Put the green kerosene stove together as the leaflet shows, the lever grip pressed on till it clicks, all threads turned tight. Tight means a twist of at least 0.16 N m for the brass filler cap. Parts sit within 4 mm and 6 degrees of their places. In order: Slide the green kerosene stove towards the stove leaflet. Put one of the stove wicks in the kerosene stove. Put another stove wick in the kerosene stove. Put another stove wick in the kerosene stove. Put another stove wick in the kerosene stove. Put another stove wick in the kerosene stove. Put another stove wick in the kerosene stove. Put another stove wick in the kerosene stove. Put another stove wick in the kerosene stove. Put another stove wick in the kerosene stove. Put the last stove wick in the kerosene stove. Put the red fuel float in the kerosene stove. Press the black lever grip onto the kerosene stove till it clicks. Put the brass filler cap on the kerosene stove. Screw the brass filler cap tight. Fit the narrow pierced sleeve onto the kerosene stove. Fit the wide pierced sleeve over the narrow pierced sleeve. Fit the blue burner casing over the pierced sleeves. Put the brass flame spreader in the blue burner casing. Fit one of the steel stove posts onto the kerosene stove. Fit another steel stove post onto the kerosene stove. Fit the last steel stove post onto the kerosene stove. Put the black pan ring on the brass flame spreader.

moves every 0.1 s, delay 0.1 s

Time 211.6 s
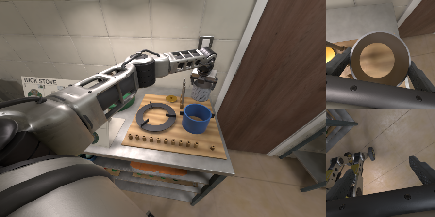C541 R606568222500600500584500446110e604541156 L556576394525587543586500450106e481529331 E533541

L489446501
L484448502500497500500
L477452503500492500500
L465462505500489500500
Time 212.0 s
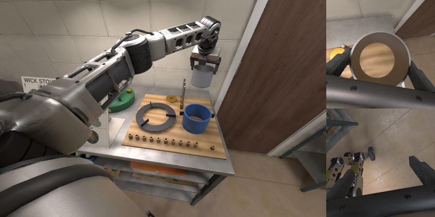C541 R606568222500600500584500446110e604541156 L551554394524587544587500451106e478518331 E533541

L454475506500487500500
L447489508500486500500
L444497508500486500500e456495506
L443501507499486500500
